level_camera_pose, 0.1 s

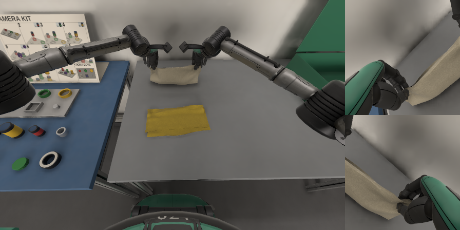R 112 375 556, 0 99 12, -12 -12 99, 0, tips 17 46 121, 22 59 125, 4 58 124, -13 54 122, -27 56 109. L -89 373 561, -2 99 13, -17 13 -98, 0, tips 17 -42 122, 21 -57 125, 4 -56 124, -13 -52 122, -28 -54 109. Base. Head 0 46. Camera 472, 0 81 59, 100 0 0
R528594389500599512488488599000t500500500i500500500m500500500r500500500l500500500 L478593390498599513483513402000t500500500i500500500m500500500r500500500l500500500 B500500500 E500500

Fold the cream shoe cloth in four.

R528596384500599516488484598000t501518491i499485495m500495497 L478595385499598518482517403000t500492497i500507498m500502499r500499500 E500499
